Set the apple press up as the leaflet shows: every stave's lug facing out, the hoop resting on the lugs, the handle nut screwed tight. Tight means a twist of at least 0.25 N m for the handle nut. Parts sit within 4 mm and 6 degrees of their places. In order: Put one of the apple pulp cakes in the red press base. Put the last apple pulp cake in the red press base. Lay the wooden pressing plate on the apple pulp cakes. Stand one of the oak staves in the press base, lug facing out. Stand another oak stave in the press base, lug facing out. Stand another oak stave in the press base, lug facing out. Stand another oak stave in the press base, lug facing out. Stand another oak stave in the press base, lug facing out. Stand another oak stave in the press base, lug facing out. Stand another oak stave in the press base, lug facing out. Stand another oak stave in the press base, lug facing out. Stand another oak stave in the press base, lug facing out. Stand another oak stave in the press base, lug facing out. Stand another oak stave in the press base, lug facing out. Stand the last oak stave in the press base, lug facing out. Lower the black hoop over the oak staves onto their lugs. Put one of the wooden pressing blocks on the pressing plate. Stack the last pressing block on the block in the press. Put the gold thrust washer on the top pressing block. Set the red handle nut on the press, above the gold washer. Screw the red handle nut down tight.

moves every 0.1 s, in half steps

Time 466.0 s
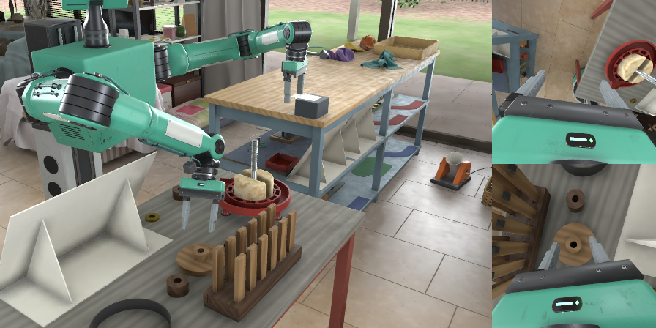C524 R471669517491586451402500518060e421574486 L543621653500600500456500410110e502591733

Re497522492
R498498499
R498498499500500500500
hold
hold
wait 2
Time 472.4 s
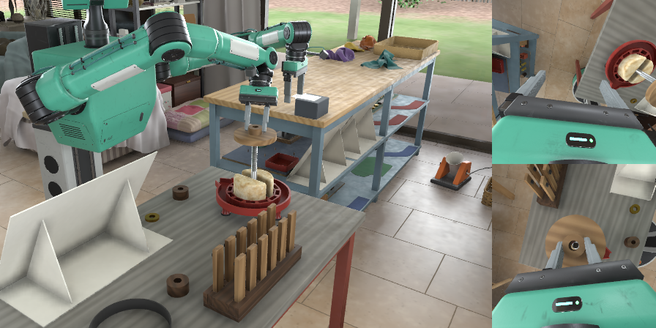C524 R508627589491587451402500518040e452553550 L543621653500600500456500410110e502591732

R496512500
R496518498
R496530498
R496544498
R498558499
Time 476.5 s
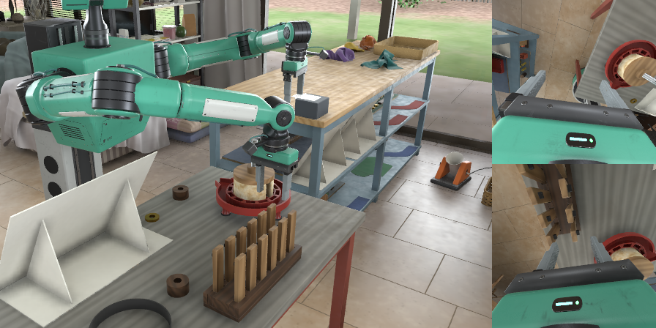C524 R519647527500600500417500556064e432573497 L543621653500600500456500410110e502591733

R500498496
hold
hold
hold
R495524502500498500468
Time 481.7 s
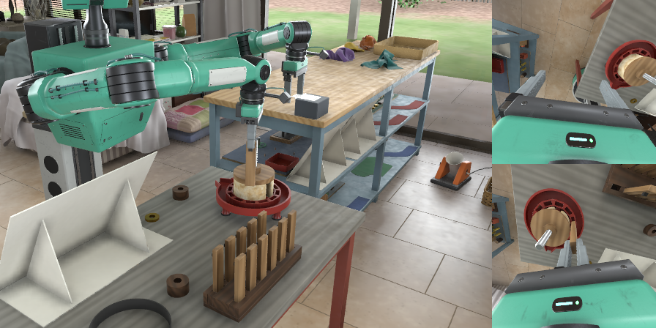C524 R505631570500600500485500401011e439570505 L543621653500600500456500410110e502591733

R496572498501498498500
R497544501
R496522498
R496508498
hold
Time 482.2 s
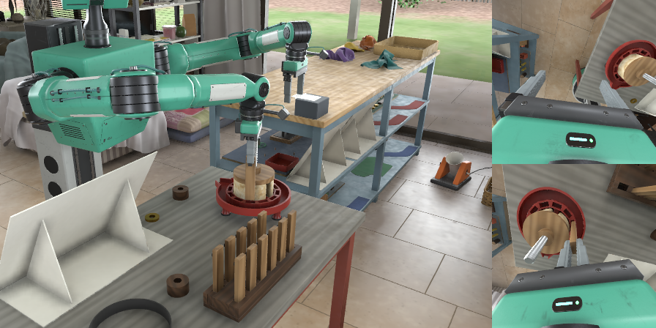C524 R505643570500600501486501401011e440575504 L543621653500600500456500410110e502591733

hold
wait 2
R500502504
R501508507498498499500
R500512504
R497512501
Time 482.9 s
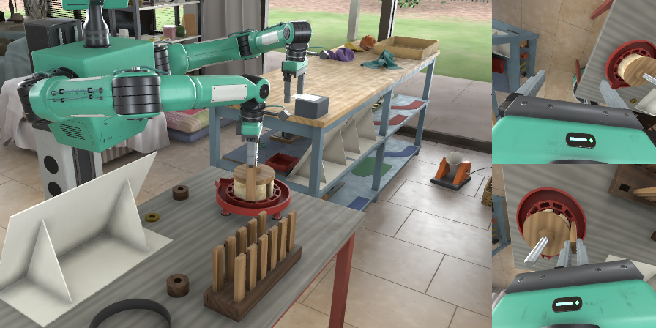C524 R506645571500600500487500401011e441576505 L543621653500600500456500410110e502591733

R496514500
R496518500e505506504
R498522499
R498520499
R498512499
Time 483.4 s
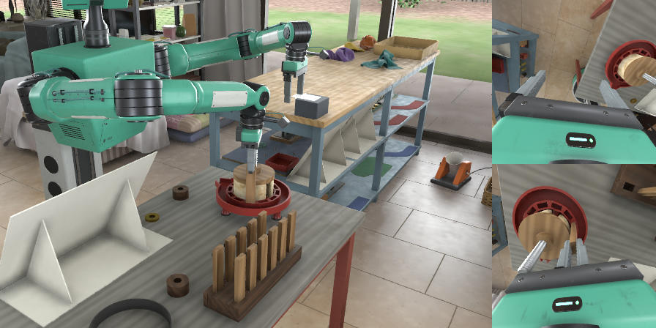C524 R506649571500600500487500401011e442578506 L543621653500600500456500410110e502591733

hold
hold
hold
R498498499500500500521
hold
hold
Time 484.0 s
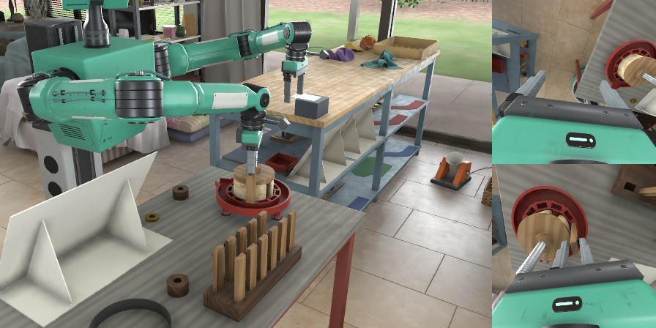C524 R506650571500600500487500401032e442578506 L543621653500600500456500410110e502591733

hold
R496484498
R496458498
R497440492500492500500
R500438480500478500500
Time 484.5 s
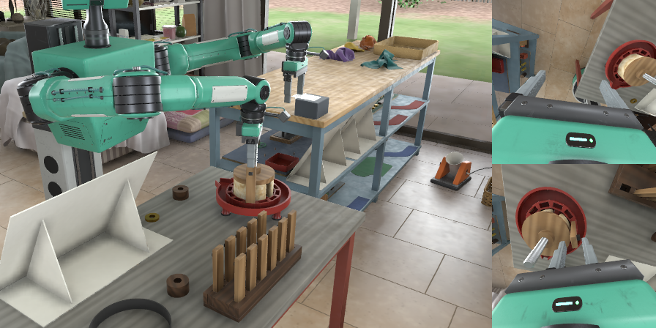C524 R506645571500600500487500401032e441575505 L543621653500600500456500410110e502591733

R502452461500466500500
R505474443500462500500
R505492433500462500500
R505502428500462500500
R504508430500462500500
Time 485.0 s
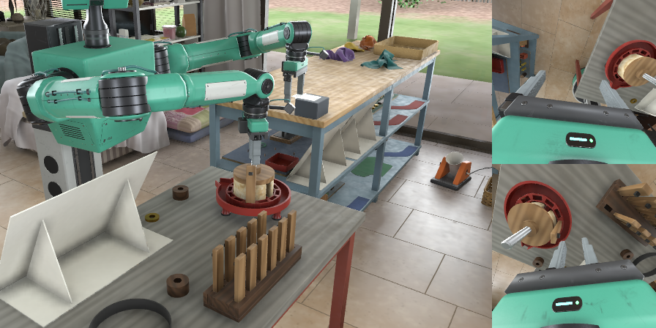C524 R508637557500600500522500402032e435575498 L543621653500600500456500410110e502591733

R505512433500462500500
R505514433500462500500
R505516433500462500500
R506518431500462500500
R505518433500462500500
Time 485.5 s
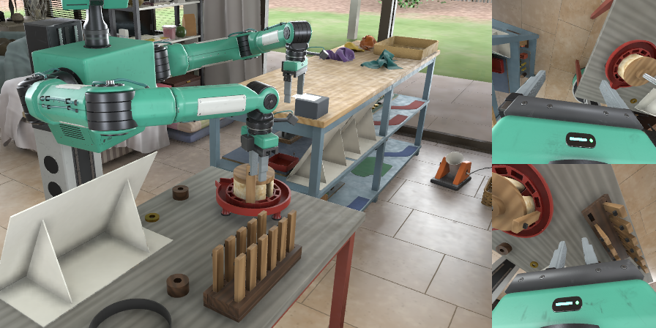C524 R510642539500600500554500416032e429581492 L543621653500600500456500410110e502591733

R504518432500462500500
R504518432500462500500e485514485
R505514434498462499500
R506510441498460499500
R502508455500470500500
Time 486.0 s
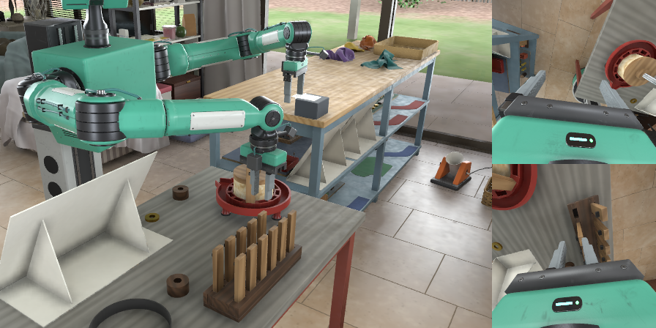C524 R512646523500600500577500437032e425584488 L543621653500600500456500410110e502591733

R499504471500486500500
R499500487
R499498493
hold
hold
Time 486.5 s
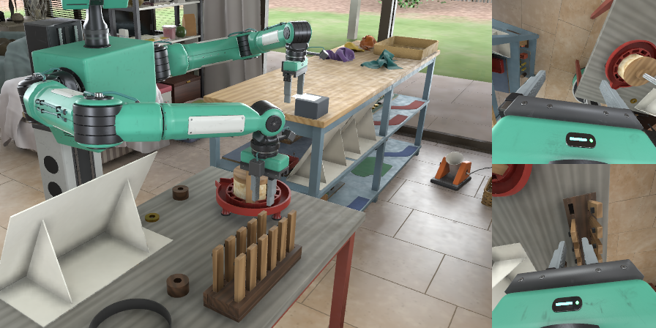C524 R512647518500600500583500445032e424585487 L543621653500600500456500410110e502591733

hold
R498522499
R499546497501500498500
R497552497
R496540498
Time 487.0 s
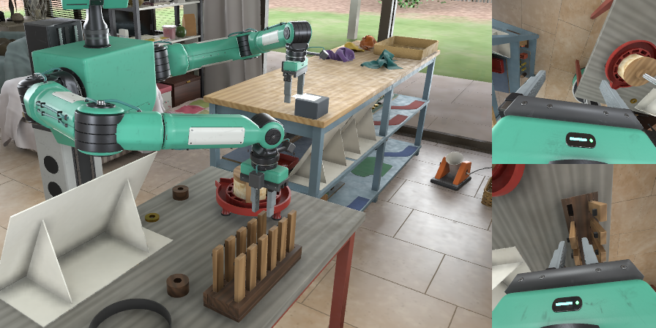C524 R513654517500600500583500445032e424589486 L543621653500600500457500410110e502591733

R496524500
R497510501
R498502499
hold
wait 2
R498496499502500501468
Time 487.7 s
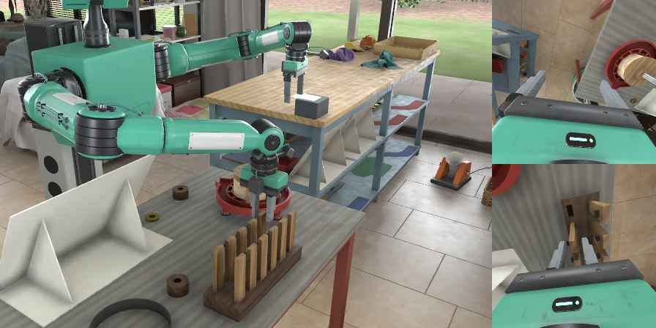C524 R513658517500600500583500445032e425591486 L543621653500600500456500410110e502591733

hold
hold
R496500500
R496488500
R498466499
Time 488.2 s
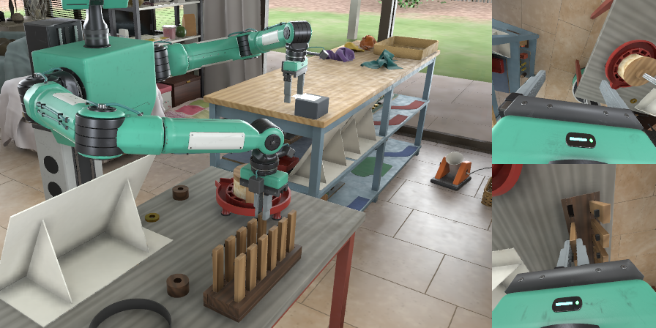C524 R512657517500600501583500445011e425590486 L543621653500600500456500410110e502591733

R501444503500506500500
R506432507500514500500
R519434521498522499500
R534442537498530499500
R543450551500536500500e550472550
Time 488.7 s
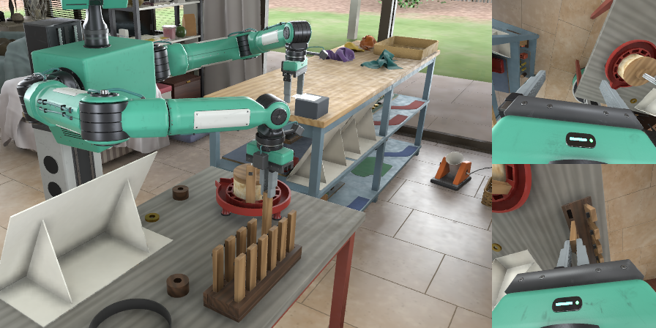C524 R517642521500600500574500433011e428583490 L543621653500600500456500410110e502591733

R546458559500538500500
R544460565499538497500
R538462569499538497500
R533464569501538498500
R530468572500538500500
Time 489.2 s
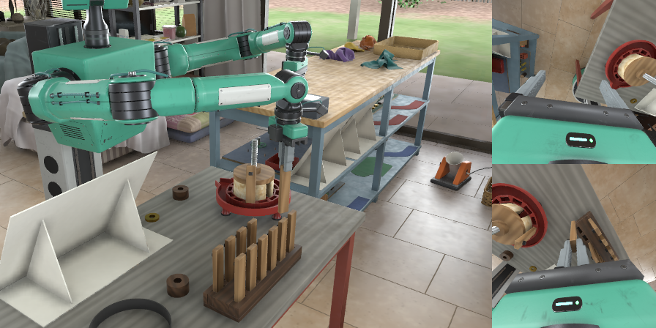C524 R528632538500600500546500411011e440577504 L543621653500600500456500410110e502591733

R526470577500538500500
R520470579500538500500
R516472579501538498500
R511472581501538498500
R503476582501538498500
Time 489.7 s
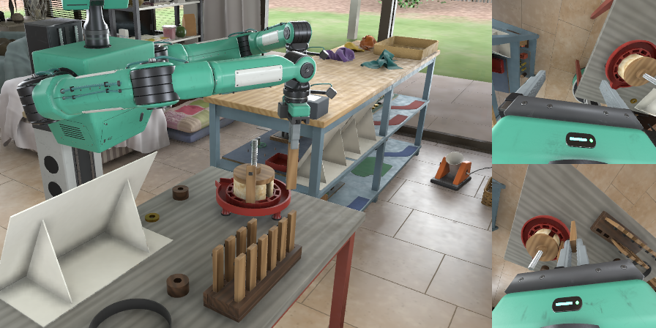C524 R534625559500600500513500401011e449573519 L543621653500600500456500410110e502591733

R497478582500538500500
R493478582500538500500
R487480584500538500500
R479484583501538498500e512480542
R473488582501538498500
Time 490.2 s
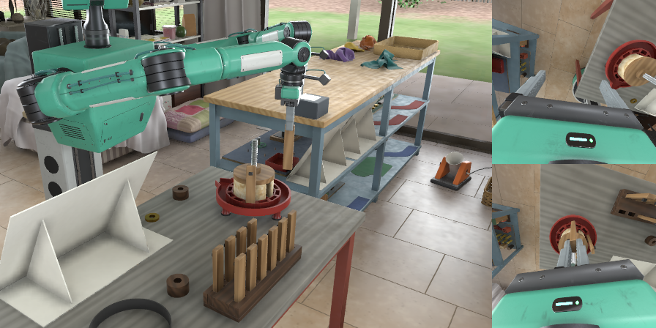C524 R532621582500600500478500402011e453568531 L543621653500600500456500410110e502591733

R470490579500538500500
R463496580502538501500
R458504576502538501500
R455514568500538500500
R462540551500532500500
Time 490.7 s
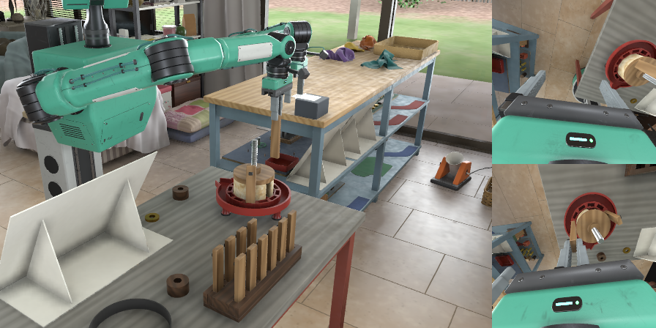C524 R523621602500600500446500416011e454564538 L543621653500600500457500410110e502591733

R477574527500520500500
R491590505
R498580499
R498556499
R496530500
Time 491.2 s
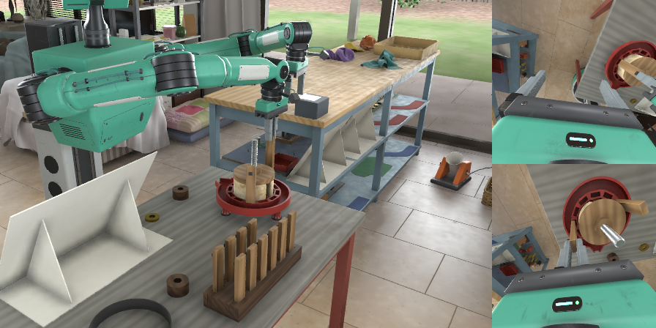C524 R521640605500600500439500421011e457572538 L543621653500600500456500410110e502591732

R496512498
R496504498
hold
hold
hold
hold
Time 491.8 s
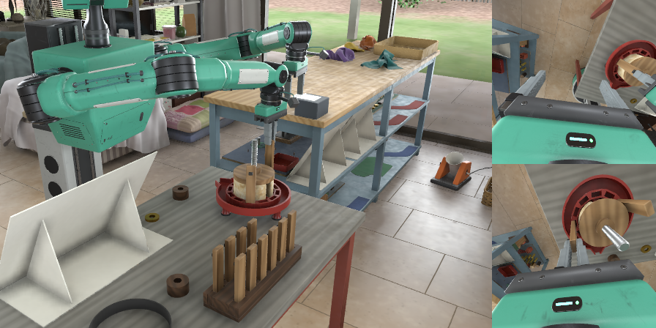C524 R520643606500600500439500421011e457573538 L543621653500600500456500410110e502591733

hold
hold
R497496497
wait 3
R495504498500502500500
R492510494
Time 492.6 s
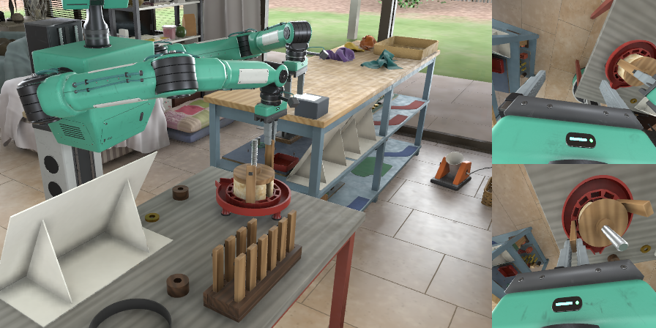C524 R520643605500600500438500421011e457573538 L543621653500600500456500410110e502591733

R492514494
R495512498502500501500
R496516498
R496518498
R496520498
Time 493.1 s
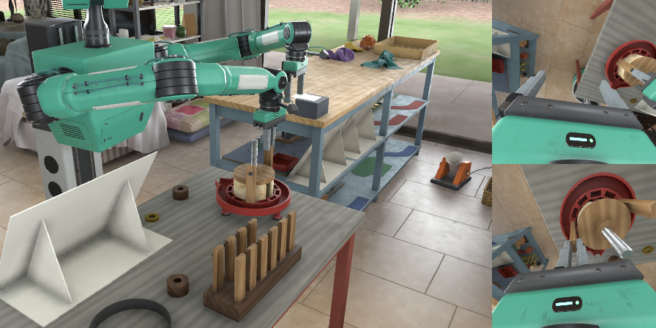C524 R520647604500600501438500421011e457576536 L543621653500600500456500410110e502591733

R496518498
R496512498
hold
hold
hold
R498502499500500500521
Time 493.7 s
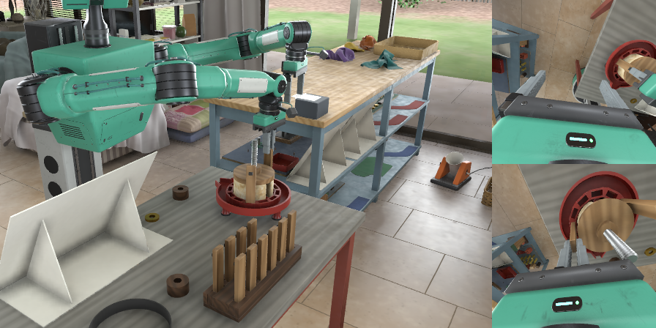C524 R520650604500600501438500421011e457577536 L543621653500600500457500410110e502591733

hold
hold
hold
R496484500
R496460500
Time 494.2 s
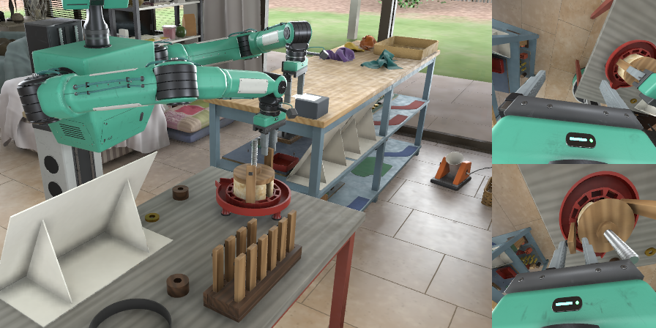C524 R520649605500600501438500421032e457577536 L543621653500600500456500410110e502591733

R497434497500492500500
R497418492500478500500
R495414481500468500500
R492418464500464500500
R490432443500462500500
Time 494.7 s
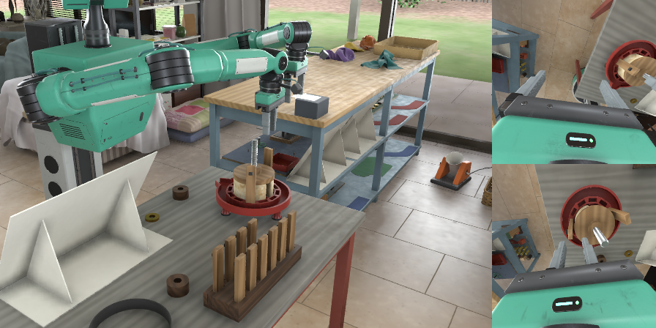C524 R519630601500600500455500410032e454568533 L543621653500600500456500410110e502591733

R486454426500462500500
R486476413500462500500
R485492410500464500500
R484504412500464500500
R484512412500462500500e469512441
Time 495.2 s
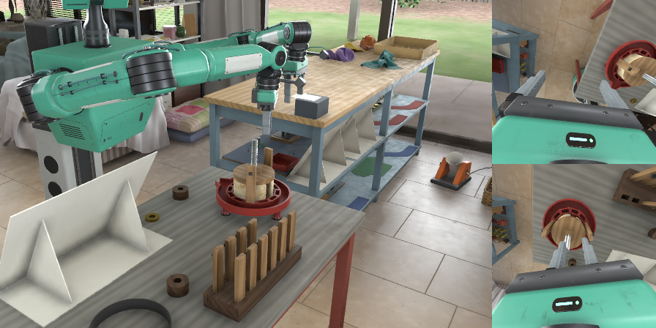C524 R516624579500600501488501401032e446568517 L543621653500600500456500410110e502591733

R484518412500462500500
R484520412500462500500
R486524413500462500500
R486526413500464500500
R485530415500464500500
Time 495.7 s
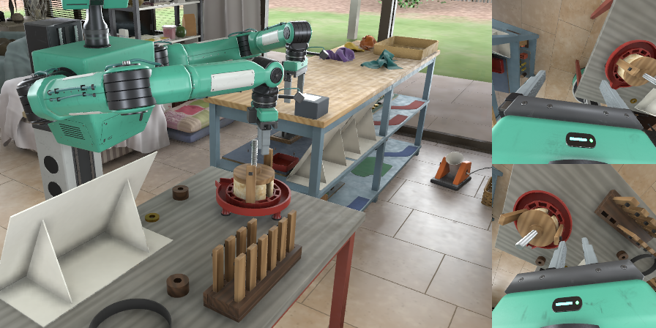C524 R513630556500600501523501403032e437573501 L543621653500600500456500410110e502591733

R485530415498462499500
R485530415500462500500
R485530415500462500500
R484530417500464500500
R485532415500462500500
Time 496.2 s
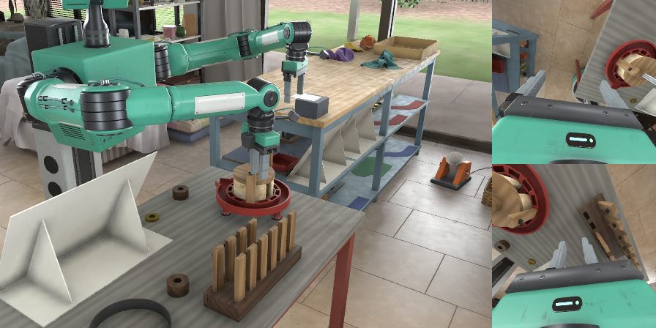C524 R510639534500600501554501416032e427580490 L543621653500600500456500410110e502591733

R485530415500462500500
R485528415500462500500
R486522417498464499500e471516476
R485516424500464500500e476512481
R488510442500472500500e480506487
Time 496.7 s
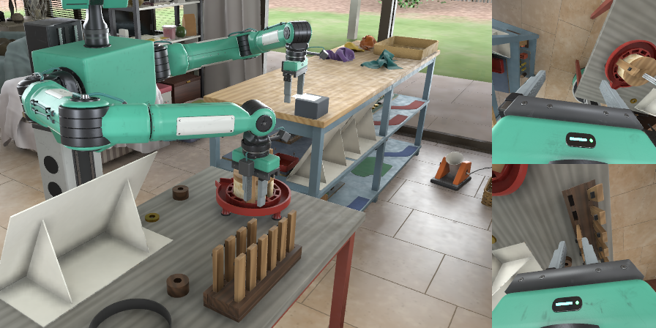C524 R507645514500600501577500437032e418585482 L543621653500600500456500410110e502591733

R493504466e492508494
R496500485498496499500e498502499
R498500495e504504502
Re507504503
hold
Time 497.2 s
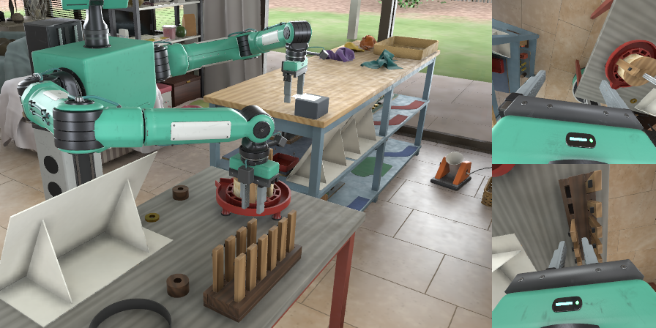C524 R506647507500600500583500445032e416586481 L543621653500600500456500410110e502591733

hold
hold
hold
R496522500
R495546502
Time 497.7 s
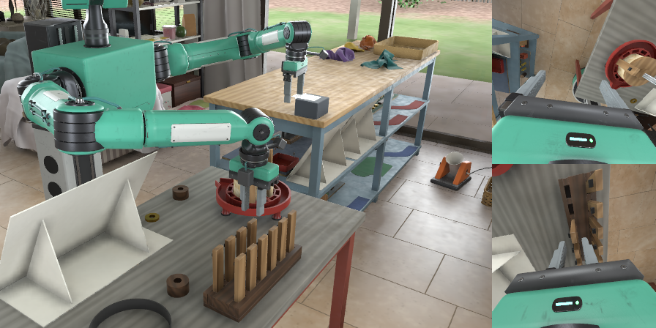C524 R506650508500600500583500444032e416586481 L543621653500600500456500410110e502591733

R496552500
R498540499
R498524499
R497510501
hold
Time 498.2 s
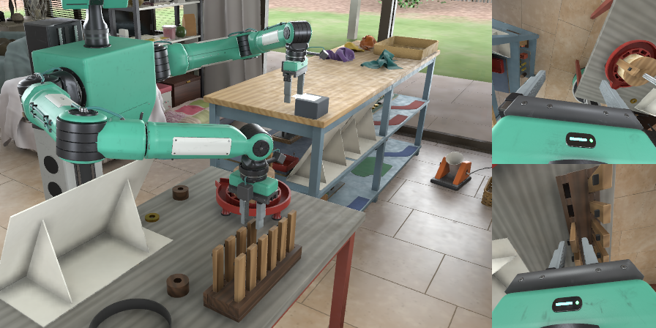C524 R506658508500600500583500444032e417591481 L543621653500600500456500410110e502591733

R496500500
hold
hold
R498498499500500500468
hold
hold
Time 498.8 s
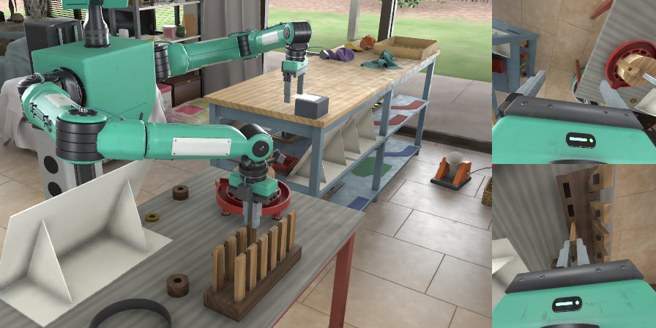C524 R506658507500600500583500444012e417591481 L543621653500600500457500410110e502591733

hold
R497494501
R497474501
R499452502501502498500
R500438504501510498500
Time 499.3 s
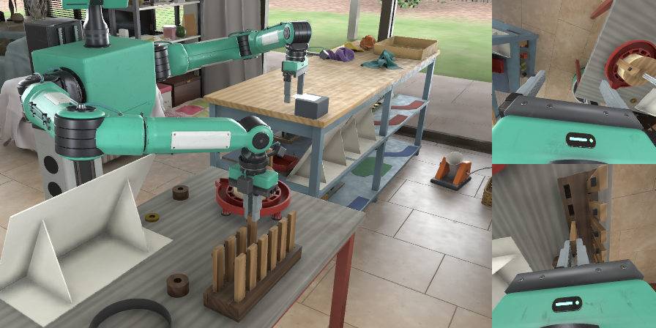C524 R506652508500600500582500443011e416589481 L543621653500600500456500410110e502591733

R500436511500520500500
R504444526500530500500e516472513
R508452541500536500500e522468520
R511458550500538500500e527476523
R511462555500540500500e529482524
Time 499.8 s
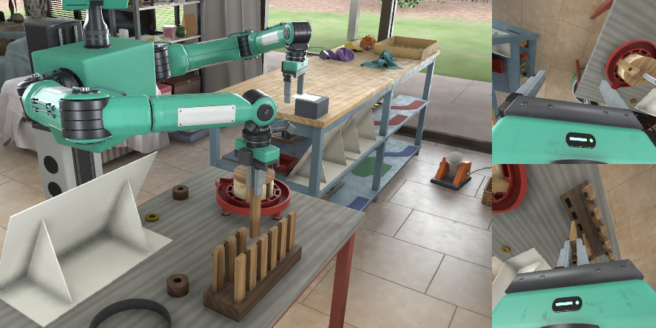C524 R508640516500600500565500424011e419581484 L543621653500600500457500410110e502591733

R511466555500540500500e530478526
R510470557500540500500
R510472557500540500500
R511472559500540500500
R511474559500540500500
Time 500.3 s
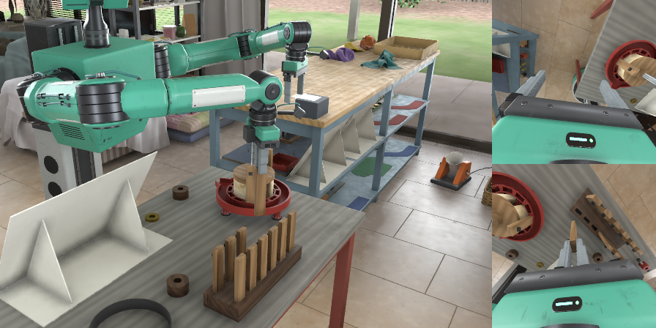C524 R511631532500600500530500405011e426576490 L543621653500600500456500410110e502591733

R511476559501540498500
R511476559501540498500
R511476559500538500500
R511478559500538500500
R511482559500540500500
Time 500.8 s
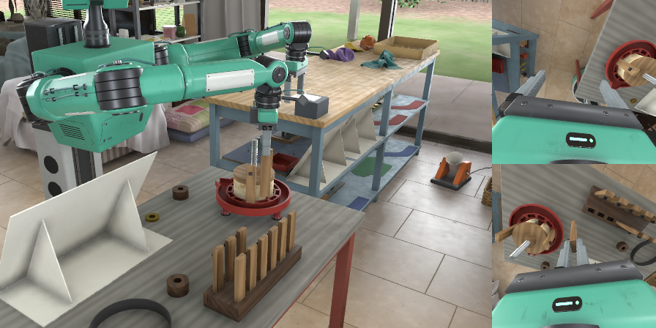C524 R515626548500600500494500400011e434571499 L543621653500600500456500410110e502591733

R511482559501540498500
R511482559501540498500
R510482561500540500500
R512482562500540500500
R512484562500538500500e529484550
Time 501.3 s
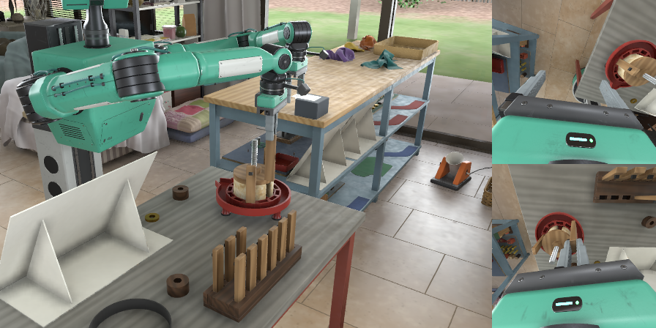C524 R519622565500600500458500409011e441567510 L543621653500600500456500410110e502591733

R512486562501538498500e525484548
R510486561501540498500e526486551
R510488561500540500500
R512490562500540500500
R512492562501540498500
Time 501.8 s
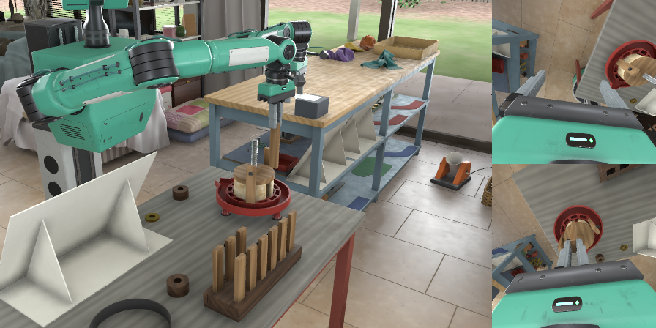C524 R522619580500600500431500427011e447563523 L543621653500600500456500410110e502591733

R512496562501540498500
R510500561501540498500
R509510559500538500500
R510524552500538500500
R505556533502528501500
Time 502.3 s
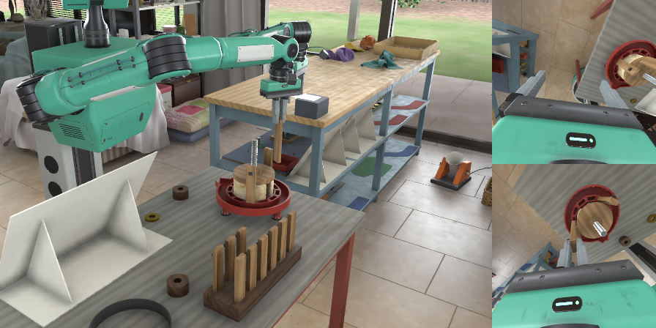C524 R526623597500600500409500459011e453563536 L543621653500600500456500410110e502591733

R501582513503516499500
R497586501501506498500
R496572498
R496546500
R496522500
